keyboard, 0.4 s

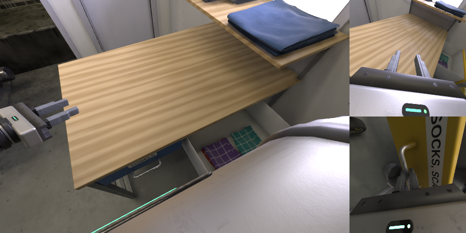R 386 648 102, -28 80 54, -37 -60 71, 10. L -302 336 248, 53 35 77, 82 0 -57, 39. Base. Head -26 57. Camera 1341, 0 84 54, 100 0 0

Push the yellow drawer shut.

R> a16 w32 i2 j1 x10 B 0 0 -0.1
